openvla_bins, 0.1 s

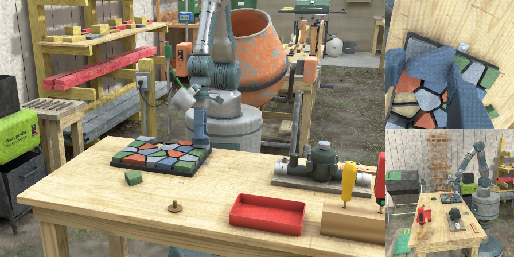R 23 26 1565, -2 99 13, -20 12 -97, 67. Base. Camera 625, -1 -95 -33

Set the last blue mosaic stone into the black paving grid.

107 125 136 128 140 132 162 128 128 128
